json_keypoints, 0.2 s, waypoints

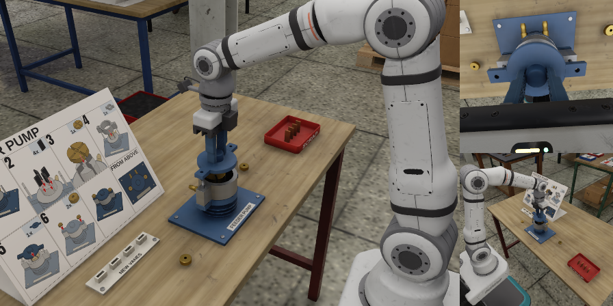R 509 -64 168, 0 0 -100, -9 -100 0, 30. Camera 113 694 725, 36 -76 -55, -90 -44 0
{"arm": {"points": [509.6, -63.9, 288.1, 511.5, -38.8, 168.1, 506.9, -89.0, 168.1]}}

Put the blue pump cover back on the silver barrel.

{"arm": {"points": [508.2, -63.8, 284.9, 508.8, -53.6, 164.9, 507.0, -73.8, 164.9]}}
